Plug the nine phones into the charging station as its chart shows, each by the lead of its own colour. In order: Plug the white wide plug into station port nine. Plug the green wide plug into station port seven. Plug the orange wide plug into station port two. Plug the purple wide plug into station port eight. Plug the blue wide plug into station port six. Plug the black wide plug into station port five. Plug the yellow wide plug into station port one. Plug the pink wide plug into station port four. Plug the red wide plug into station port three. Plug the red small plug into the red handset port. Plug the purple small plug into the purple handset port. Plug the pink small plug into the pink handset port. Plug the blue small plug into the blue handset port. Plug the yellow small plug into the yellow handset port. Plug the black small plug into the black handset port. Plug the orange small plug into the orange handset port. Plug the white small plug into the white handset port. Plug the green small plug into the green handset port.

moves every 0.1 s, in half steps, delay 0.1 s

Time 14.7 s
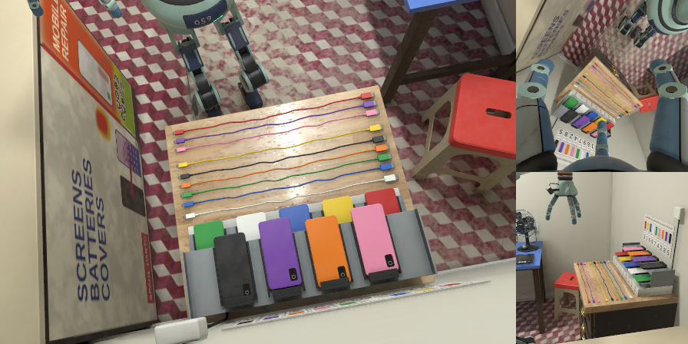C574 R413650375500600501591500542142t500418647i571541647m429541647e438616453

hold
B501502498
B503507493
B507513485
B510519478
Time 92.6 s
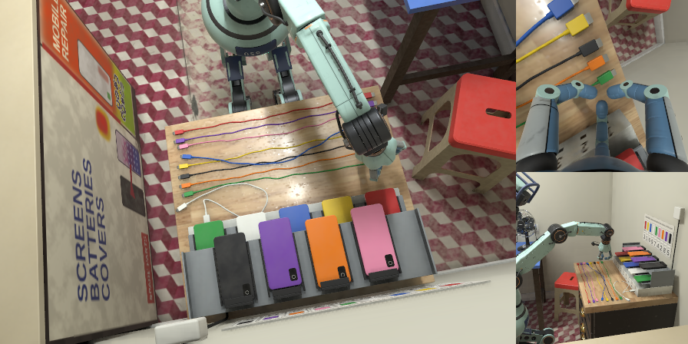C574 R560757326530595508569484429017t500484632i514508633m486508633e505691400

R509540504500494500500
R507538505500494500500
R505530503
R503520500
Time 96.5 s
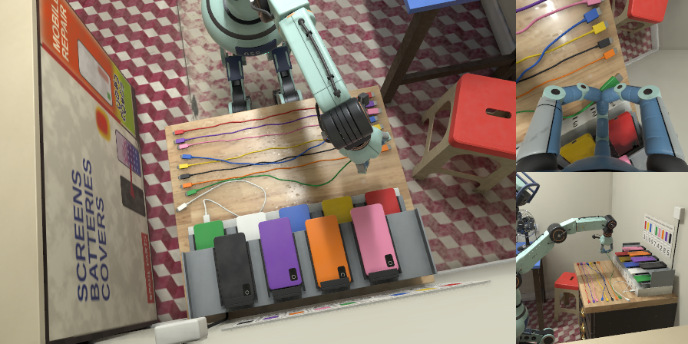C574 R543736324532594510572483433001t500491632i507503629m494505632e496687400

R402502486501526498500m506495495
R400512485501528498500
R402514486500530497500m507495495
R413516487500532497500
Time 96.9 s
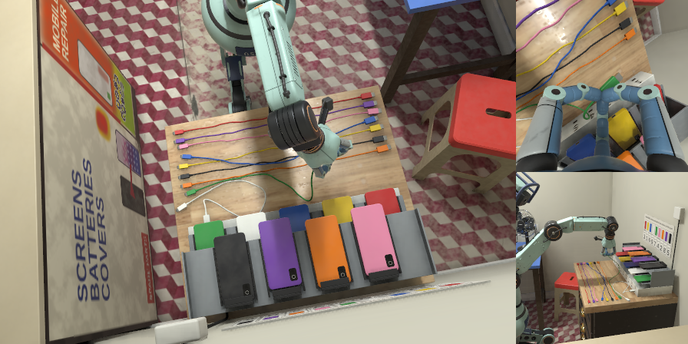C574 R522736321536593505557482420001t500491632i507503630m494505633e486680405

R425516488500534500500
R441516490500536500500
R451516492500536500500
R459516493500536500500
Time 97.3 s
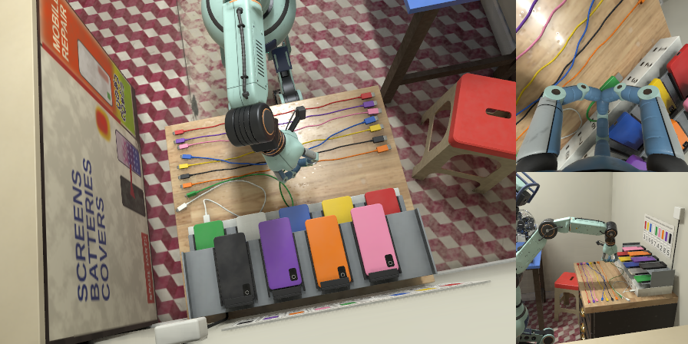C574 R507740319537593496537481409001t500491632i507503630m494505633e481677408

R463516493498536499500
R466518493498536499500
R467516494498536499500
R469516492500536500500
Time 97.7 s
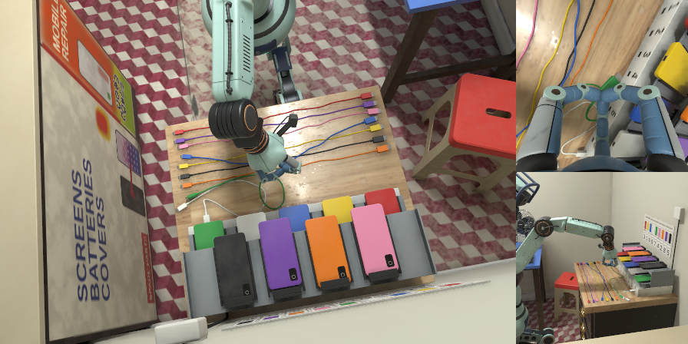C574 R498744317535592484507480402001t500491632i507503630m494505633e479673413

R470516494500536500500
R470518494498536499500
R471518492498534499500
R473518490500534497500
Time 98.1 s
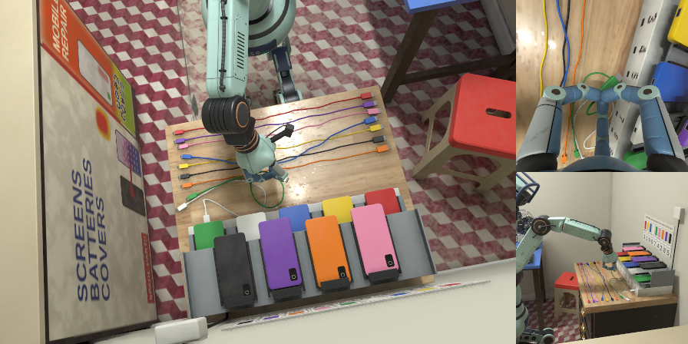C574 R491748315530592474480480404001t500491632i507503630m494505633e478671416

R474518489500536497500
R477518488498536499500
R477520488500536500500
R478522487501536498500
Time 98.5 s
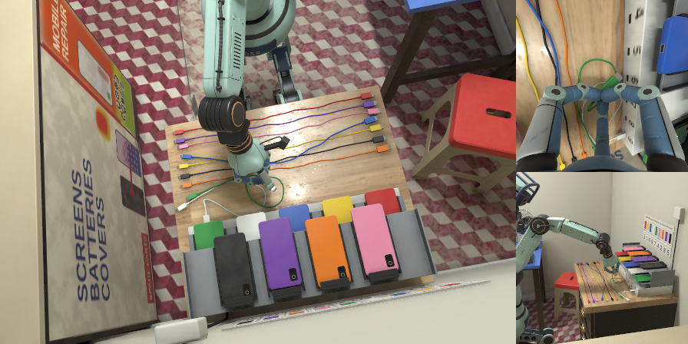C574 R485752312524591466454480413001t500491632i507503630m494505633e478671417

R479522485500536497500
R480520483498536499500
R482520484498534499500
R482522484500534497500
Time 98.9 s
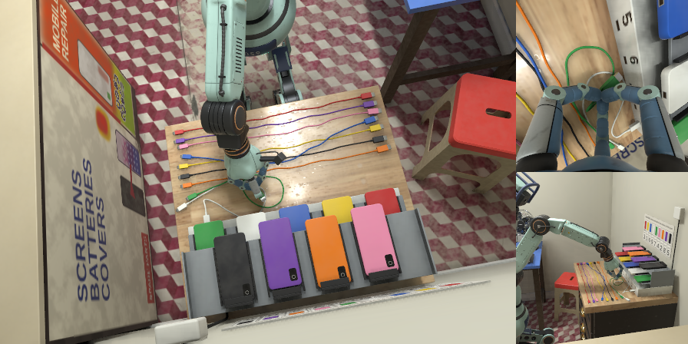C574 R480756309515591461432481429001t500491632i507503630m494505633e478672415

R482522484500536497500
R483522483498534499500
R486518485498528499500
R491510491500518500500
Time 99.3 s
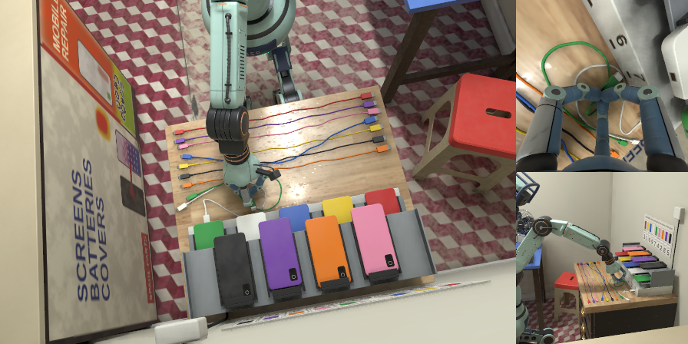C574 R476761305506590458416482449001t500491632i507503630m494505633e478674412

hold
hold
hold
hold
R499502494501504498500
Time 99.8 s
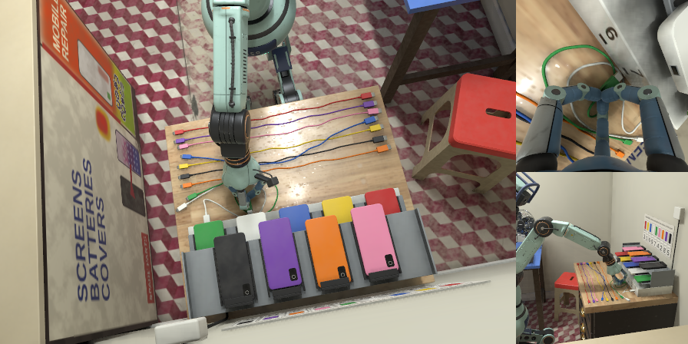C574 R475762304504590457413482454001t500491632i507503630m494505633e478674412

R498504489500508497500
R499502487
R500498490
R501500491497500500500
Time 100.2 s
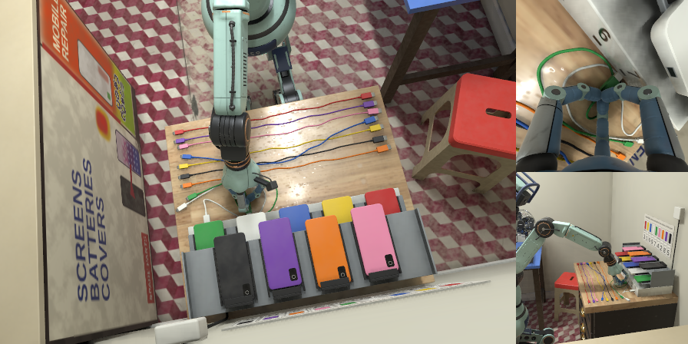C574 R475762302503590457412483457001t500491632i507503630m494505633e478675410

R501500491493500500500
R501498491487500498500
R500498486482500497500t500506496i496498497m508495493
R500496483481500496500t500507496i495498497m509494493
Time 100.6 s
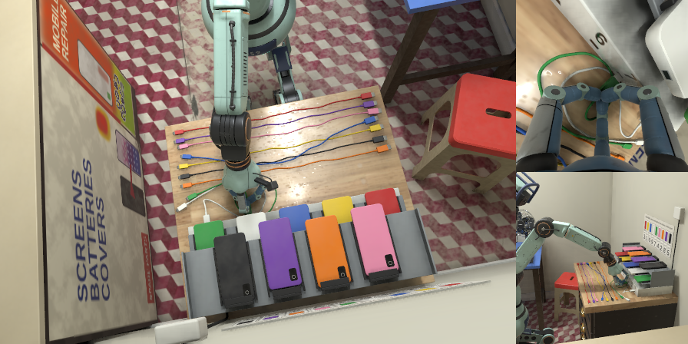C574 R475763301504587452411481458001t500490632i507503630m493504633e478674412

R501496478481500496500t500508496m510495493
R500498473484502498500
R499498467488502499500i495499497
R499496467
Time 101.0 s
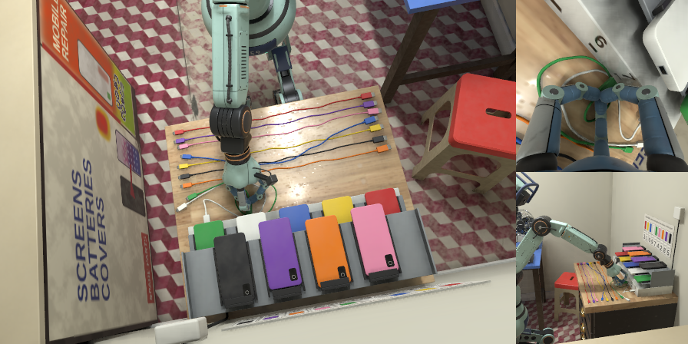C574 R476762301506582442411478460001t500488632i506502629m492502632e478673414

hold
R492502477
R492502484
hold
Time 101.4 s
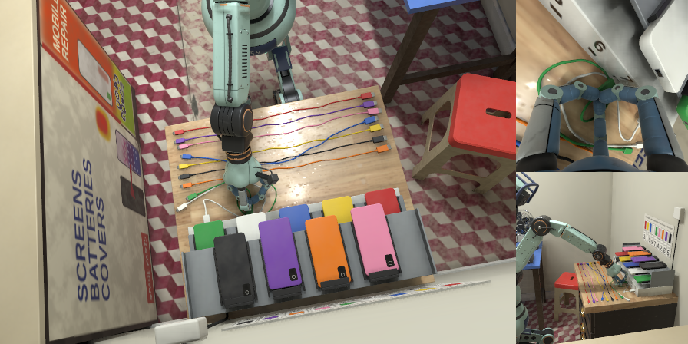C574 R477762301506581441411478460002t500487632i505501629m492501632e478672414

hold
hold
hold
hold
R494502491509500501500
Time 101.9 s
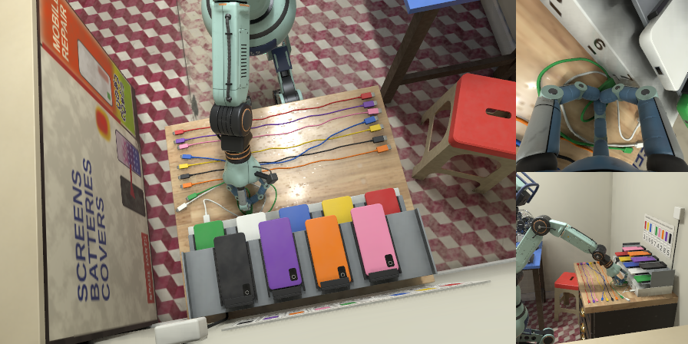C574 R476762301506581441411478460001t500488632i505502629m492501632e478672415

R494502501519500504500
R494504508525502506500
R498502513524502505500
R499500512515500503500t500506497i497498498m508495495
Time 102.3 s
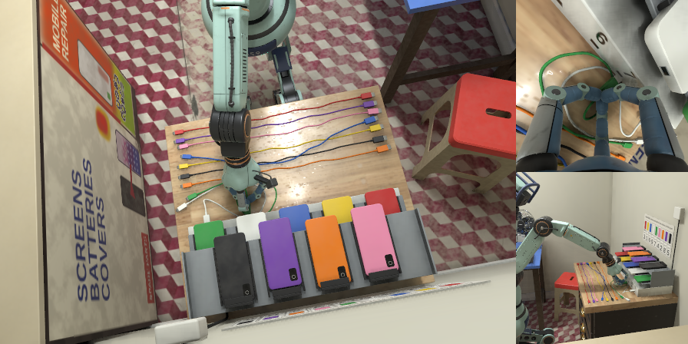C574 R475762303503589455411482457000t500491633i506504630m493504633e478674412

Rt500504498i499499500m506496497
Ri499499499m506496496
hold
hold
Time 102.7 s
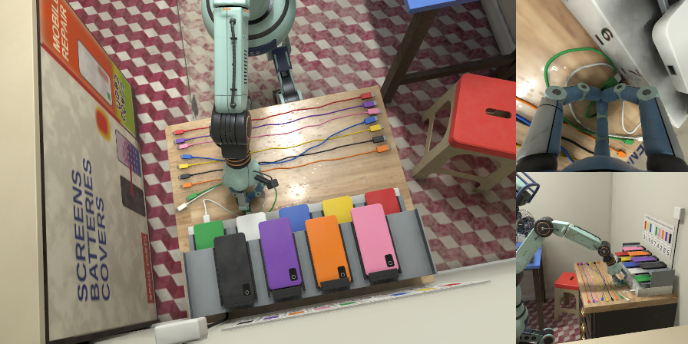C574 R475762304503590457412482457001t500491633i507504631m493504634e478674412

R500498500494494501500
R500498500488486499500
R500498500486484500500
R498498499486484500500
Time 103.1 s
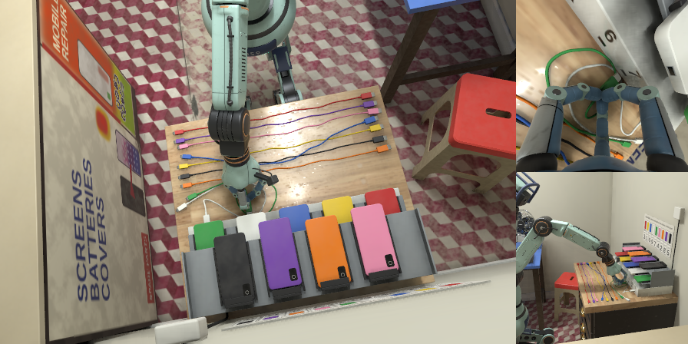C574 R475762304506588453415480452001t500491633i507504631m493505634e478673413

R500498500491490499500
hold
hold
hold
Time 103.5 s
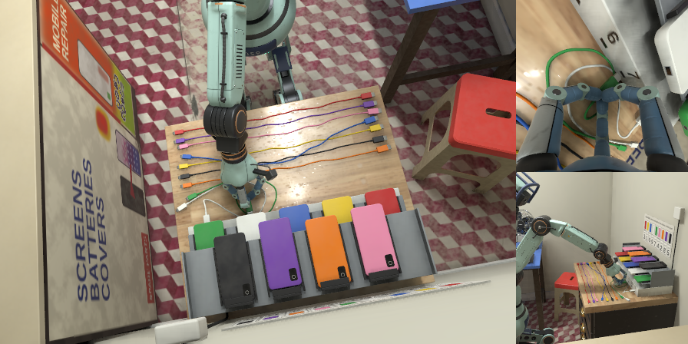C574 R475761304509585449417478448001t500491633i507504631m493505634e478672415

hold
R500500500499502494500
R498500499498502489500
R496500499498502486500
R497500500496504485500
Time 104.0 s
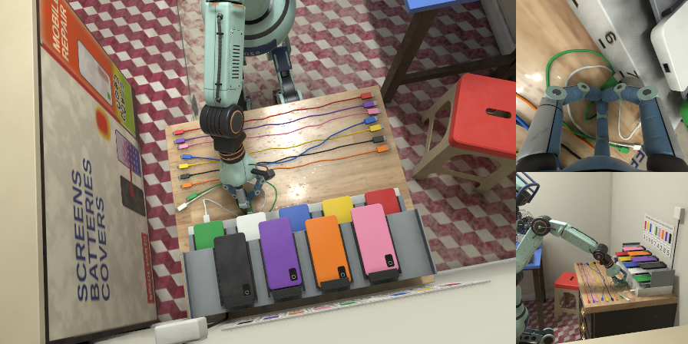C574 R475761303515584448415483449001t500491633i507504631m493505634e477672415

R500500500497502490500
hold
R498500499501500498500
hold
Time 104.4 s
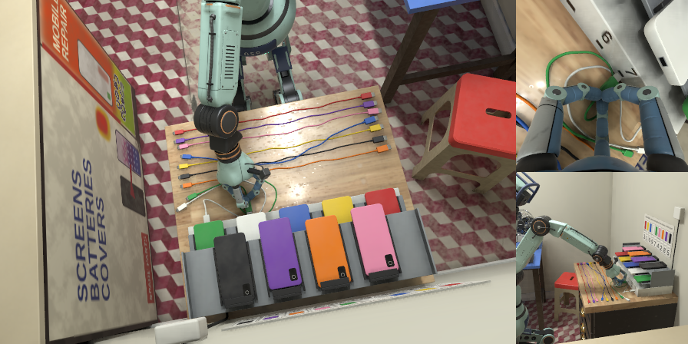C574 R475761303518583447414486451001t500491633i507504631m493505634e476672415

R500500500
hold
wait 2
R503500495499502504500
R504500491497502508500
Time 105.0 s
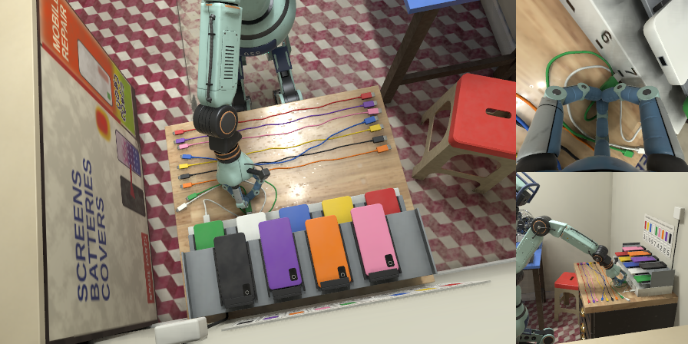C574 R475761303517583447414486451001t500491633i507504631m493505634e476672415

R504500491
R501500491
R501500491497500500500
R503500490t500505497i497498498m507495495
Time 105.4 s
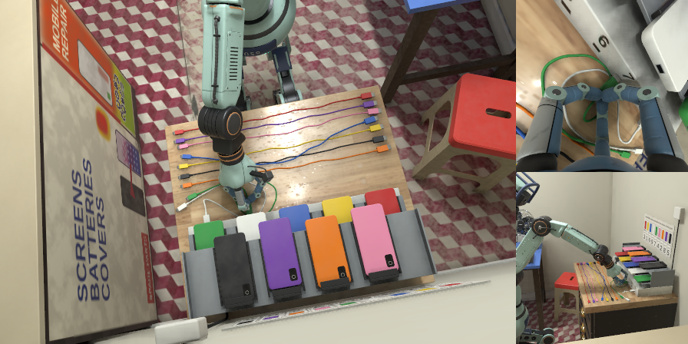C574 R476761301515582445414483451001t500491633i507504631m493504634e477673414

R502500487496500499500t500506496i496498498m508495494
R503500482496500499500t500507495i496498497m509494493
R504500481496500499500i495497496m510494492
R504502481496500499500t500508495i494497496m511494492
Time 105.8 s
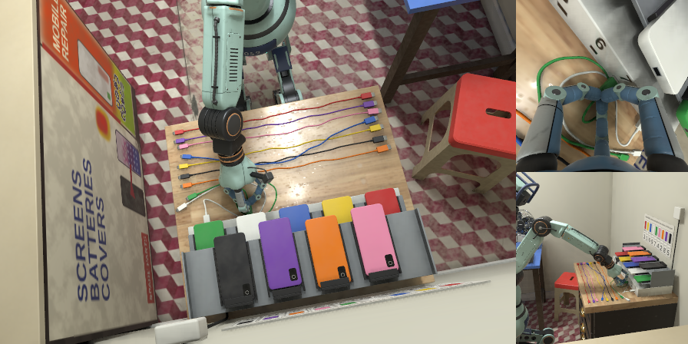C574 R476761300515581443414482452000t500491633i506503631m493504634e477673413

R503500482t500509495i494497496m512493492
hold
R503500490
R502502497
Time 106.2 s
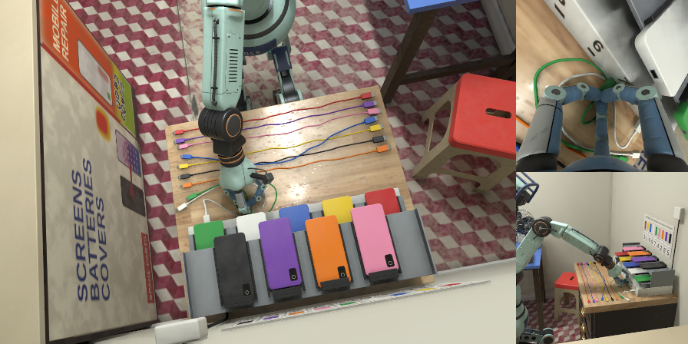C574 R476761299515580442414482452000t500490633i506503631m493504633e477673413

R502502497
hold
R501500496
hold
hold
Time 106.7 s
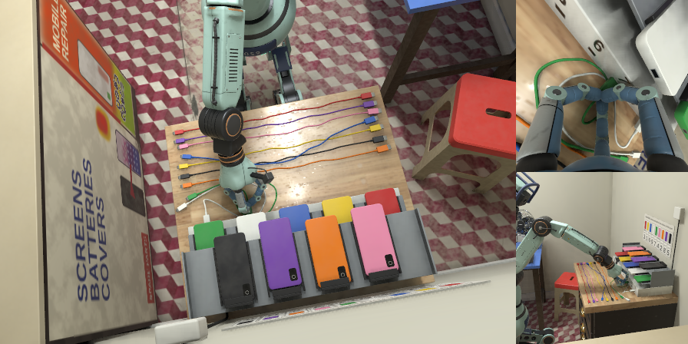C574 R476761300515580442414481452000t500491633i506503631m493505634e477673413

Rt500507495i495497496m510494492
Rt500501497i500500498m504497495
Rt500495499i506503501m496502498
Rt500493500i508505502m493503500
Rt500493500m493504500
Rt500495501
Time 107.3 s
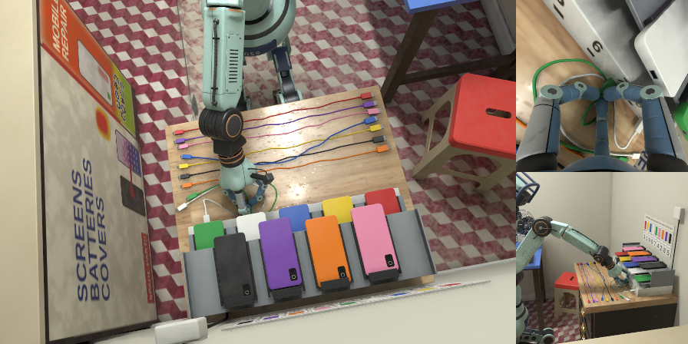C574 R476761299515580442414481452013t500485632i512507632m487507632e477673413

Rt500499500m499501500
hold
Ri502501500
Ri503501501
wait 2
R499480512502496501500
R497458525502490501500
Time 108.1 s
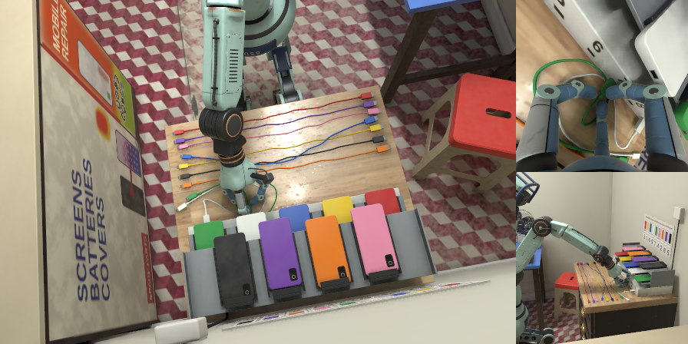C574 R476761299515580442414481452016t500484632i514508632m486508632e477672415

R495454538503478502500
R497460542505468503500i499500500
R511470540505464503500
R528482533504464505500
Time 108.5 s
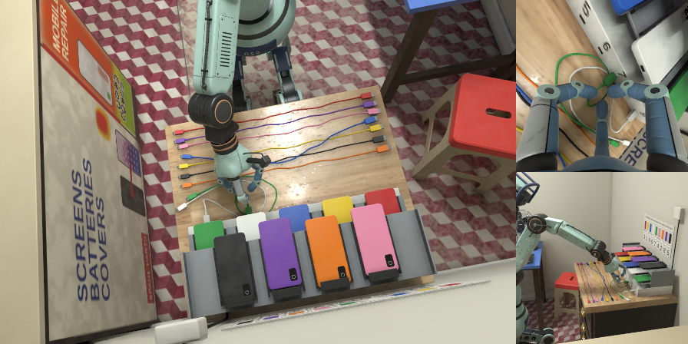C574 R476751308524582447425481437017t500484632i515508633m486508632e476668421

R546492525503462507500
R558500519503462507500
R562504517501462508500
R563504515501464508500
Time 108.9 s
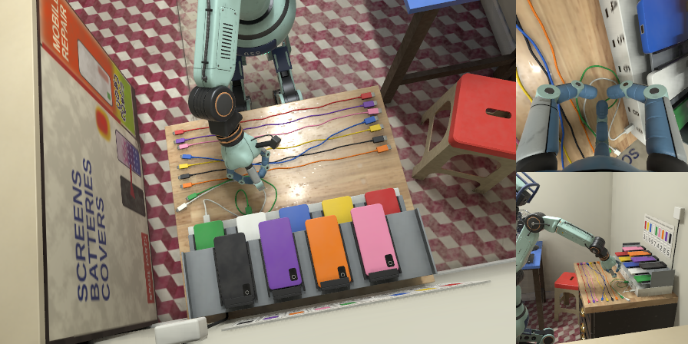C574 R487750313533584457447479418016t500484632i514508633m486508632e478668422

R564504516503464507500
R564506516501464506500
R564506516500464507500
R564504516500464507500
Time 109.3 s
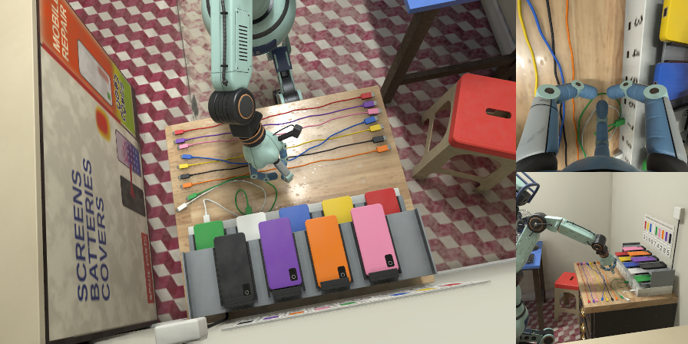C574 R502751317538586468473477406016t500484632i514508633m486508632e480669420

R564504516501464506500
R564506516501464506500
R564506516503464507500
R566504515500464507500
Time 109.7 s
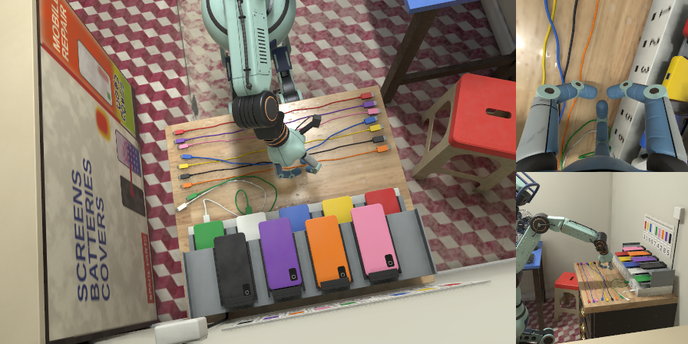C574 R516752321541589479502477403016t500484632i514508633m486508632e484671417

R566504515500464507500
R564504516501464506500
R564506516501464506500
R566504515500464507500
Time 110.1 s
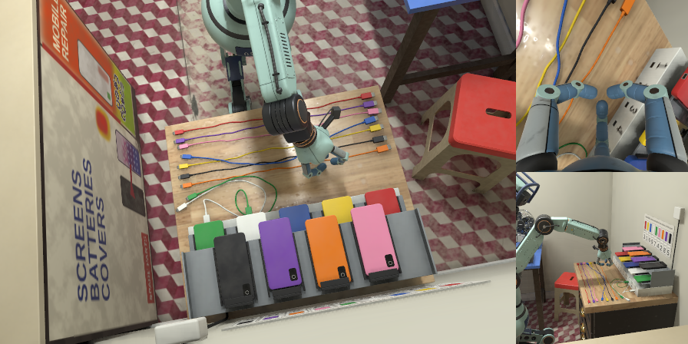C574 R531753325540591491530478407016t500484632i514508633m486508632e488674413

R564504516501464508500
R566506518503462507500
R567506516501464506500
R567506516500464507500
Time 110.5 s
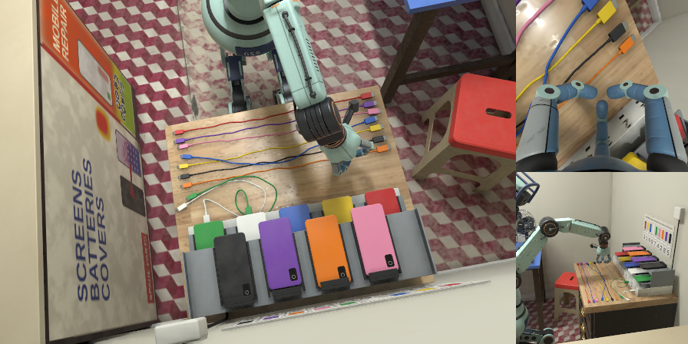C574 R545755329536593503556481419016t500484632i514508633m486508632e496680407

R563504515500466507500
R558504515501468506500
R535504510500482503500
R512502504500494500500
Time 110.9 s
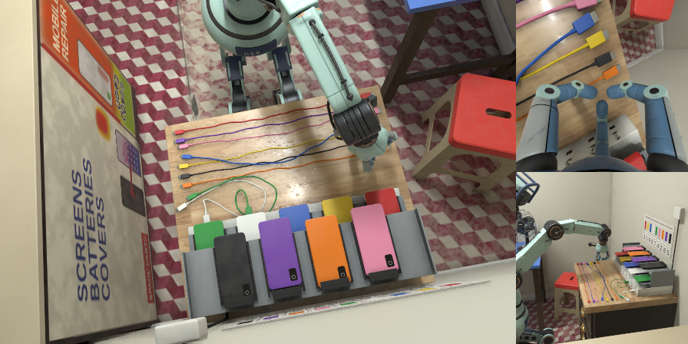C574 R558755332529595511575485435016t500484632i514508633m486508632e503686404

hold
hold
hold
R503516502
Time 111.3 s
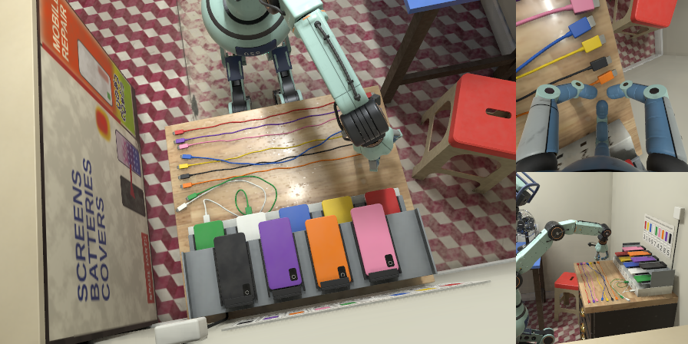C574 R558756333529595511575484436016t500484632i514508633m486508632e503686404

R507534507500502500500
R509542509
R507536507500502500500
R505528503
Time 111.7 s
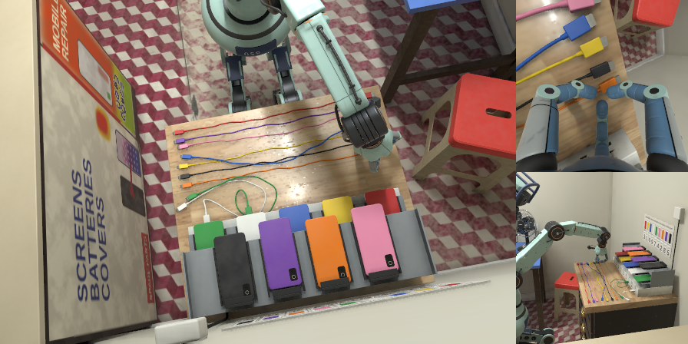C574 R560764334529595511574485435016t500484632i514508633m486508632e503686404

R502520501
hold
R500510500
hold
Rt500500501
Rt500504501i496497501m504497500
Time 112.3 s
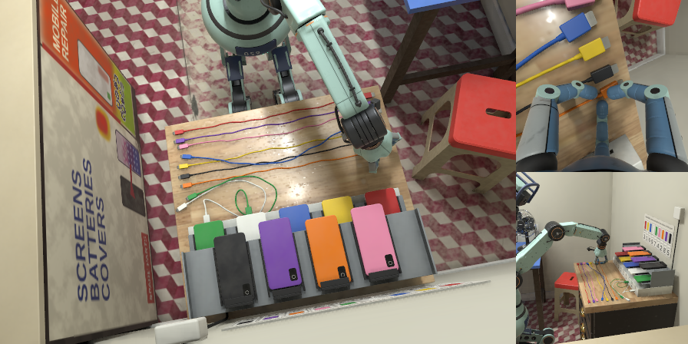C574 R560765334530595511574484435016t500484632i514509632m486508632e504687403

hold
Rt500504500
Rt500505500i496497501m504498500
Rt500500499m501500500
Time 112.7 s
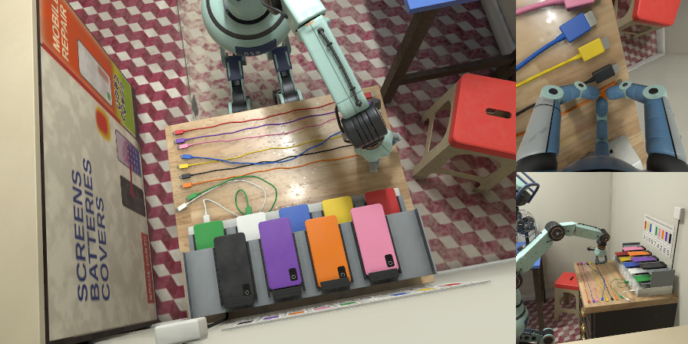C574 R560765334530595511574484435010t500488633i513508632m489506633e504686403

Rt500500499m500500499
Ri496497500m500500499
hold
Ri498499501
Rt500503498i498499499m503498498
Rt500505497i495497497m507496495
Rt500507495i492496495m509495493
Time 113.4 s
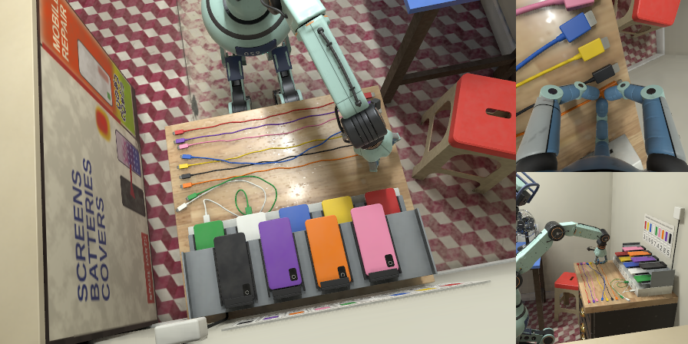C574 R560765334530595511574484435009t500487632i511506631m490506632e504686403

hold
Rt500505497i496498499
R502504501t500505498
R502494501m507495496
